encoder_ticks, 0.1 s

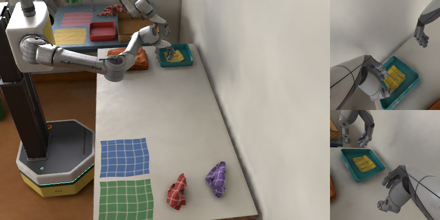R joints 75 32 -71 89 51 -64 53, 750 17 145, 0 0 -100, 91 41 0, 46, tips 14 20 134, 25 82 135, 6 82 135, -11 82 131. L joints 103 58 -121 99 63 -30 74, 759 229 165, 0 -1 -100, -98 18 0, 30, tips 15 -28 134, 25 -74 135, 7 -74 135, -11 -74 131. Torso joints 676. Base. Camera 499 -1671 1288, 12 73 -68, 99 -14 2
2901,2409,1242,3058,2632,1323,2654,46,14,20,134,25,82,135,6,82,135,-11,82,131,3217,2707,668,3174,2760,1708,2889,30,15,-28,134,25,-74,135,7,-74,135,-11,-74,131,676,0,0,2048

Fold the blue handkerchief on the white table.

2900,2412,1243,3060,2632,1324,2654,46,13,20,134,25,82,135,6,82,135,-11,82,132,3218,2707,668,3175,2759,1706,2890,30,15,-28,134,25,-74,135,7,-75,135,-11,-74,131,676,-1,-4,2048
